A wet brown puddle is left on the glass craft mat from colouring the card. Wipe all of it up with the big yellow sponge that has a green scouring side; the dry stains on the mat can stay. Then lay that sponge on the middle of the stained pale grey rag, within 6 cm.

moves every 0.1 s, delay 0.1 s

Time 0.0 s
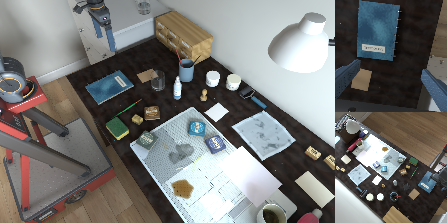C553 R424669482500600500441500581128e335565434

hold
R500501497499499501500
R501502492499496502500
R503504483497491504500
R504506473494487506496
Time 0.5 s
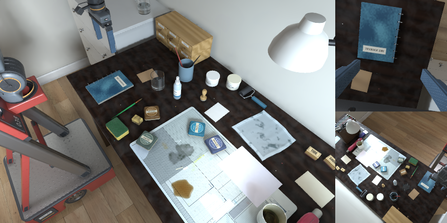C553 R424669480498600499439500579128e336565435

R505509464492483508500
R505511457490480508493
R506512454488478508500
R506511454487477507500
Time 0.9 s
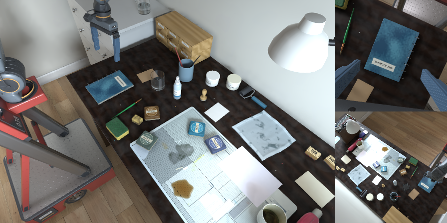C553 R426673466489599487422500562128e342566436

R506511453487477507500
R506511453486477505496
R506512453485477504500
R506511453485477503500
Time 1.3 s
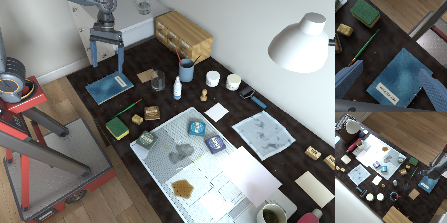C553 R429678444489592463404500529117e347567437

R507512453485477502500
R507513454485477500495
R506515454485477498500
R506518454485478497500
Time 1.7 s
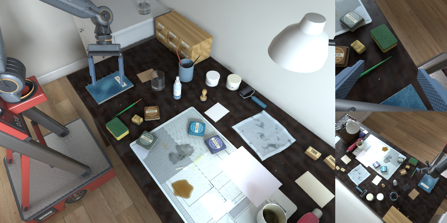C553 R432684424502582443400499495112e347567437

R506521454485478496500
R507524455486477496497
R506523458487479495500
R505522463489481495500
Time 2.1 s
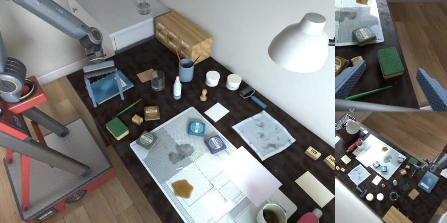C553 R434693404526568432407500464109e346566435

R503518472492485495500
R502512482495490496500
R501506492498494498500
R500502497
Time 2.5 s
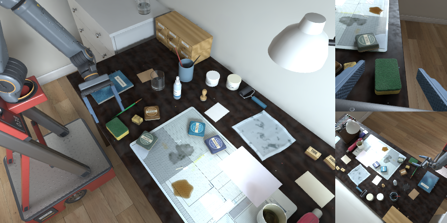C553 R436700393543559432415500447109e350567433

hold
hold
R500501500500500500494
R500506501
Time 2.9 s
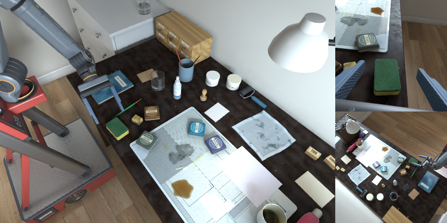C553 R436700393544559432416500446109e350567433

R501512501500501500483
R501520501501501501500
R502526501501501501483
R501526501
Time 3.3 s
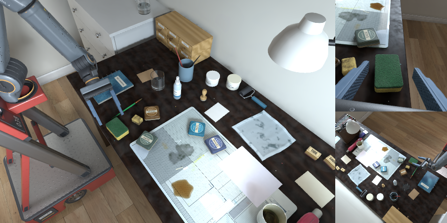C553 R436706393543560432415500447083e356569434

R501523501500500500496
R500517500
R500512500
hold
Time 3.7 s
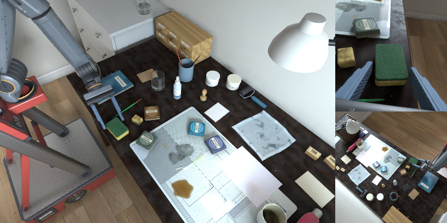C553 R436715393542560432415500447078e367573436

R500502500
hold
R500500500500500500464
hold
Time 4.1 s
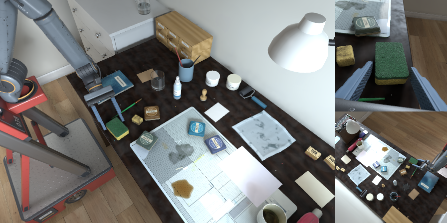C553 R436716393542560432415500447078e369574436

hold
hold
hold
hold
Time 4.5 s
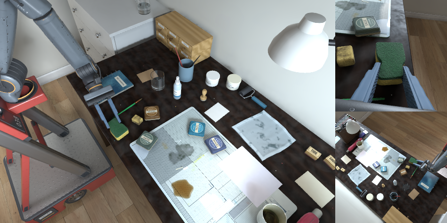C553 R436716393542560432415500447044e369574436

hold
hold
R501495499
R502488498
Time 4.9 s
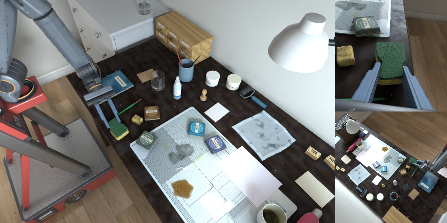C553 R436716393542560432415500447044e369574436

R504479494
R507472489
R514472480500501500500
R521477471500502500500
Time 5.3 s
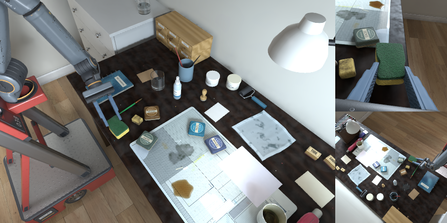C553 R439706390542560432415500447053e361570433

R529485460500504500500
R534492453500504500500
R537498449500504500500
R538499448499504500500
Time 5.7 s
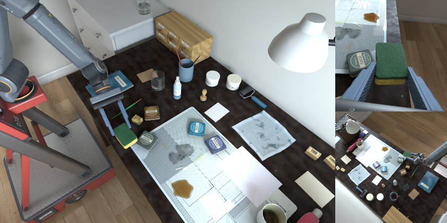C553 R452701372538561430412500452063e362571427

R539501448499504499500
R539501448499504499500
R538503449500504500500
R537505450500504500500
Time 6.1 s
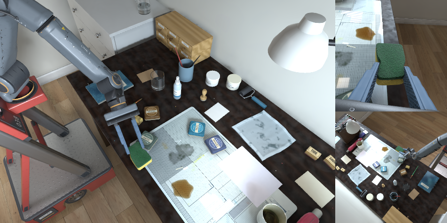C553 R468701350534560428410500457044e375577418

R537508451499504499500
R536510452499504499500
R531510457500504500500
R527509464500503500500
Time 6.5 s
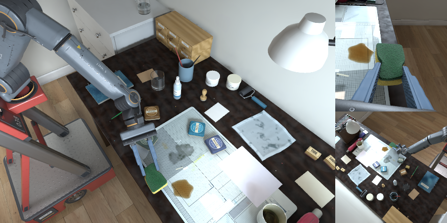C553 R482704332530561426407500462043e388588408

R520507475499502499500
R513505485
R506501493
hold
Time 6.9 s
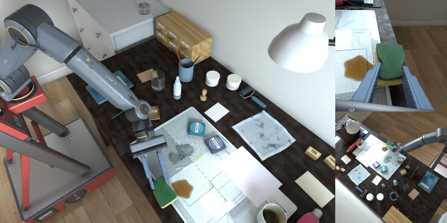C553 R491707319527560425406500466043e395596402

hold
hold
R506505501
R513510502
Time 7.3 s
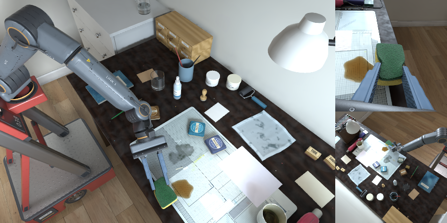C553 R491707319528560425406500466043e396596402

R519515503
R522516503
R521516504
R518512506
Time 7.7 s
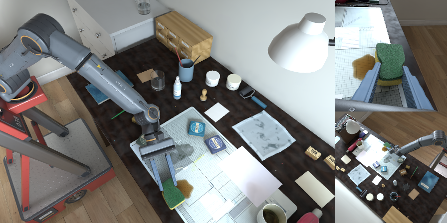C553 R498713320527560425406500466043e402603401

R519507509
R522504511
R524503514
R523502516
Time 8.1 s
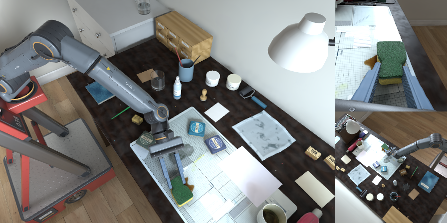C553 R508716324527560424406500466044e407609403

R521502515
R518502514
R507502509
R496501503
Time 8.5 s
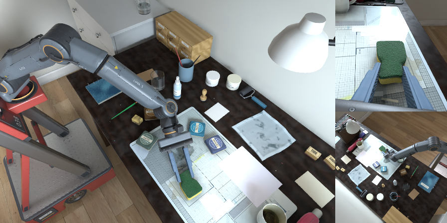C553 R515716330527560424406500466044e411614406

R485501497
R478502492
R474502488
R474501486
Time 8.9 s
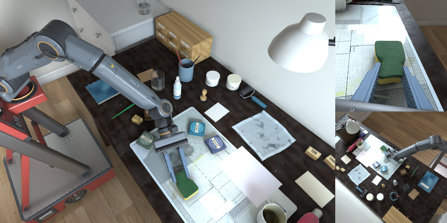C553 R510716328528559425406500465044e409610406

R474499485
R474496484
R474489483
R477482484
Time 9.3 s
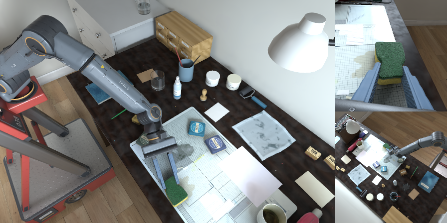C553 R499715322528560425406500465043e404604402

R482482487
R487487491
R493492495
hold
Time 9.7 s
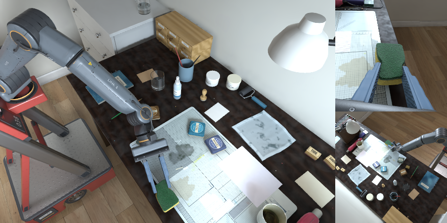C553 R492708317528560425406500466043e397598401

hold
R500500500
R501499501
R506497505500499500500
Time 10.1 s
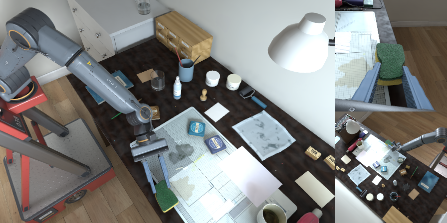C553 R492708317528560425406500466043e396598400

R513493511499496500500
R525488519499492500500
R535483527499489499500
R543484533498488499500
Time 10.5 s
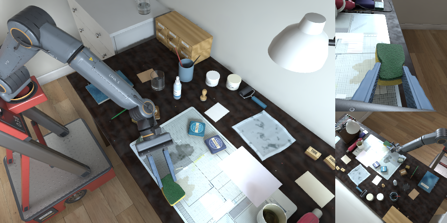C553 R500704322533559427409500458043e397597403

R547488537498486499500
R548495537498486499500
R549498538498485498500
R551502540498485498500
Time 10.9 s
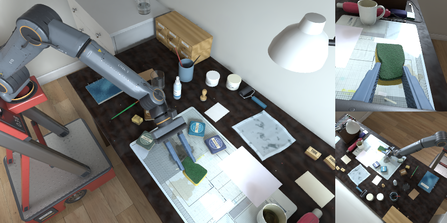C553 R519700338548557433419500441043e400599408

R550501539498485498500
R551501540498484498500
R551501540499484497500
R551501539499485497500
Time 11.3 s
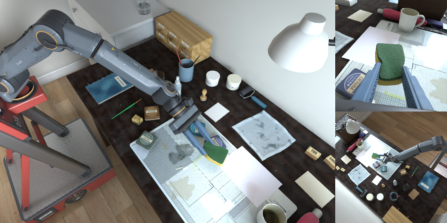C553 R541701355563554444434499425043e407605412

R550501538499485497500
R550501539498484498500
R551501539498484498500
R552501540499484497500
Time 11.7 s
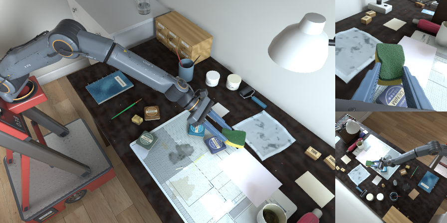C553 R559701370574551456449500414043e414615415

R550502537500485497500
R544505529500488497500
R537508520500491498500
R532513511500494498500
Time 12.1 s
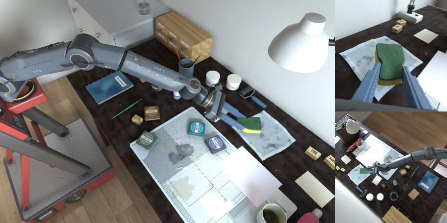C553 R581704386583548473469500405043e422631417

R529519503
R522522498
R516519497
R510513498
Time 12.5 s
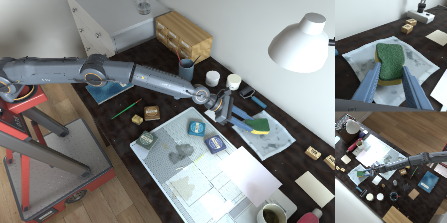C553 R592711388585547476472500404043e428653417

R506509499
R503503500
hold
hold
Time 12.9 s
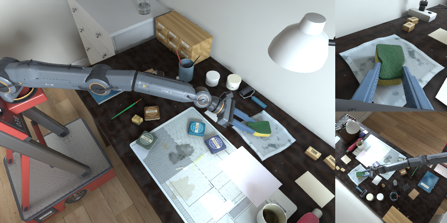C553 R594714388585547476472500404043e430666417

R500501500500499500500
hold
hold
R500500500
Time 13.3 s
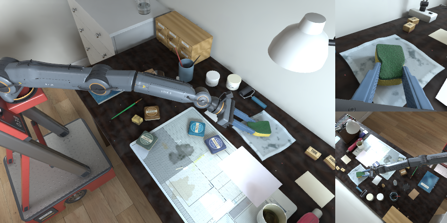C553 R594715388585547476473500404043e430665417

hold
hold
R500500500500500500533
hold
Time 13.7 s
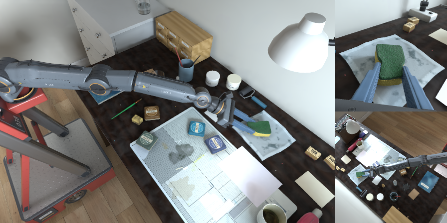C553 R594715387585547476473500404043e430665417

hold
hold
hold
hold
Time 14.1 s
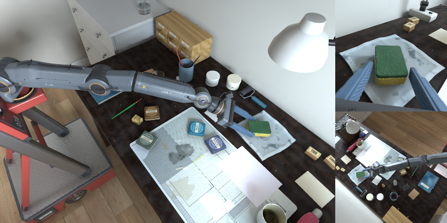C553 R594715387585547476473500404076e430666417

R499497500500500500504
R496494501500500501500
R492487502500500502511
R486480504500500503500
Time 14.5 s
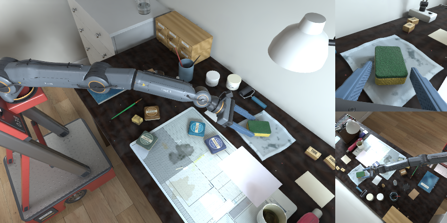C553 R593713388585548476473500404090e430662417

R480475506501500504516
R475472508502500506500
R471471508502500508515
R468470509502500508500
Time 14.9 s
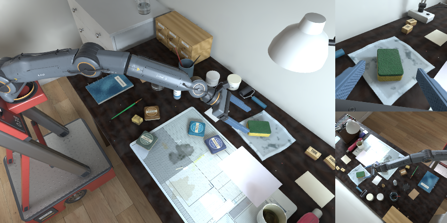C553 R584702390582553477473500404118e426640418

R472474508502500507506
R480482506502501506500
R489491503
R495496502
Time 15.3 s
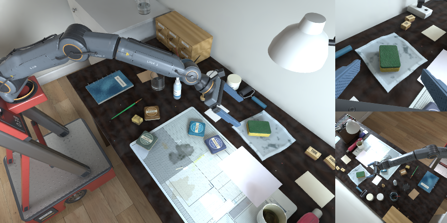C553 R574693393576561478473500404128e419622419

hold
hold
hold
hold
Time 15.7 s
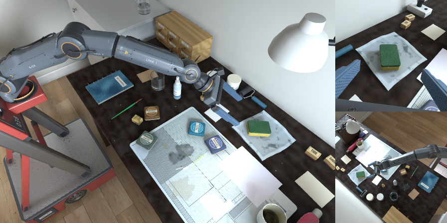C553 R574692393576561478472500404128e418620419

hold
hold
hold
hold
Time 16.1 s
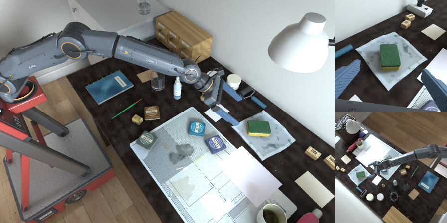C553 R574692393576561478472500404128e418620419

hold
hold
hold
hold
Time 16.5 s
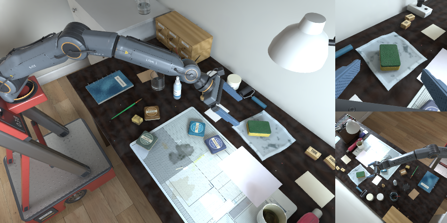C553 R574692393576561478472500404128e418620419

hold
hold
hold
hold
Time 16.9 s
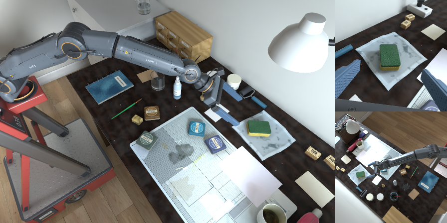C553 R574692393576561478472500404128e418620419

done
